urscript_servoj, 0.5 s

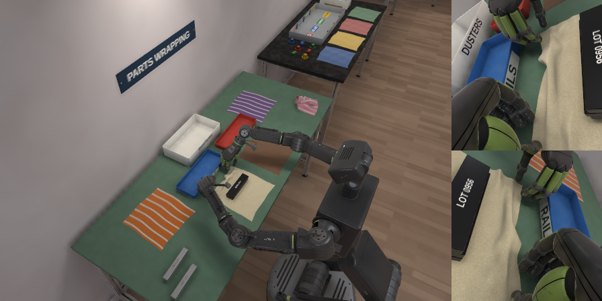R joints 73 20 -61 47 91 -71 -51, 640 -118 27, 0 0 -100, 35 94 0, 25, tips 15 27 125, 21 67 126, 4 67 125, -13 67 122, -28 69 109. L joints 71 19 -60 56 83 -66 -34, 635 78 26, 0 -1 -100, -49 87 -1, 25, tips 15 -27 124, 21 -67 125, 4 -67 125, -12 -67 121, -28 -69 110. Torso joints 343. Base. Camera 30 890 1407, 37 -58 -73, -85 -53 -1
servoj([1.2823, 0.3512, -1.0584, 0.8197, 1.5857, -1.2365, -0.8987]) # right
rq_move(190) # right
set_thumb([0.015, 0.027, 0.125]) # right
set_index([0.021, 0.067, 0.126]) # right
set_middle([0.004, 0.067, 0.125]) # right
set_ring([-0.013, 0.067, 0.122]) # right
set_little([-0.028, 0.069, 0.109]) # right
servoj([1.2413, 0.3382, -1.0557, 0.9718, 1.4417, -1.1468, -0.5947]) # left
rq_move(188) # left
set_thumb([0.015, -0.027, 0.124]) # left
set_index([0.021, -0.067, 0.125]) # left
set_middle([0.004, -0.067, 0.125]) # left
set_ring([-0.012, -0.067, 0.121]) # left
set_little([-0.028, -0.069, 0.110]) # left
set_torso([0.343])
set_base([0.000, 0.000, 0.0000])

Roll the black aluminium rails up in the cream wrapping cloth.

servoj([1.2860, 0.3297, -1.0469, 0.7827, 1.6044, -1.2619, -0.9748]) # right
set_index([0.022, 0.066, 0.126]) # right
servoj([1.3120, 0.1888, -0.9991, 0.6075, 1.5792, -1.3121, -1.0947]) # left
set_thumb([0.015, -0.026, 0.124]) # left
set_index([0.021, -0.066, 0.125]) # left
set_middle([0.004, -0.067, 0.126]) # left
set_base([0.000, 0.000, 0.0001])
